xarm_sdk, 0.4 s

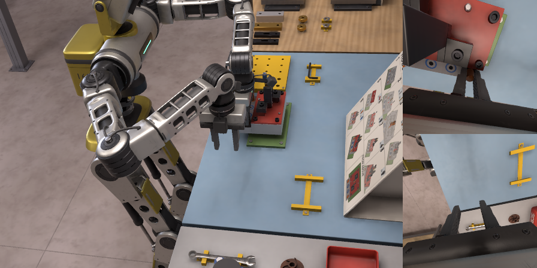R 395 -281 1078, 0 0 -100, 100 0 0, 40. L 396 -22 952, 0 0 -100, 1 -100 0, 15. Base. Camera 670 -1291 2017, -24 72 -65, 97 22 -12
right.set_servo_cartesian([394.6, -280.5, 1078.1, 180.0, -0.1, 90.3])
right.set_gripper_position(311)
left.set_servo_cartesian([396.3, -21.9, 951.5, -179.8, -0.1, 0.6])
left.set_gripper_position(112)
base.move(0.0, 0.0, 0.0)

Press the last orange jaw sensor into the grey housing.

right.set_servo_cartesian([394.7, -280.2, 1078.7, 180.0, -0.1, 90.3])
left.set_servo_cartesian([396.8, -22.7, 952.5, -179.7, -0.2, 0.7])
left.set_gripper_position(0)
